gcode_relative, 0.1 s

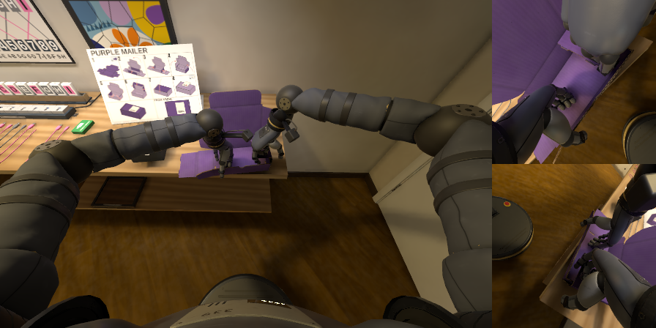R 529 -80 871, 2 -33 -94, -5 94 -33, 42, tips 15 9 124, 14 87 125, 6 44 78, -10 40 66, -21 39 60. L 515 75 831, -38 7 -92, -90 19 39, 61, tips 15 -9 124, 21 -86 125, 4 -85 125, -13 -85 122, -28 -87 109. Base. Head 0 52. Camera 120 0 1362, 62 0 -79, 0 -100 0

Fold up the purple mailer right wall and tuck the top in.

T1 G91 G1 X0.1 Y-2.3 Z8.3 A2.3 B0.4 C0.0 S41.0
T1 M100 (index) -0.1 -1.0 0.4
T1 M100 (middle) 0.0 0.0 -1.3
T2 G91 G1 X0.0 Y0.0 Z0.0 A0.0 B0.0 C0.0 S71.0
